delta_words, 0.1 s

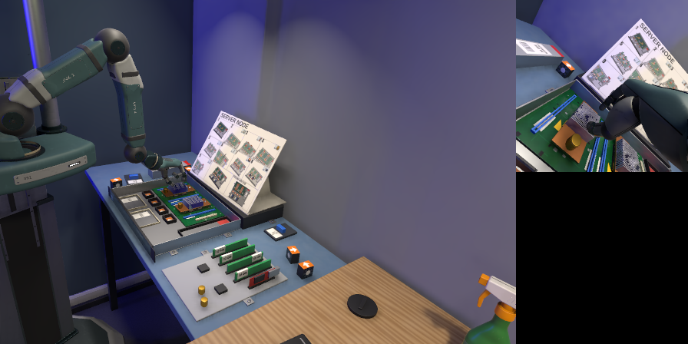R -270 630 1274, 23 95 21, 71 -31 63, 18, tips 20 26 124, 15 74 125, 6 43 74. Base. Camera 1548, 4 40 92, 100 -9 0

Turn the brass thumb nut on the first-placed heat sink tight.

R right 2 down 3 near 15 cw 2 open 5t495494500i500499500m500500500 B500500500
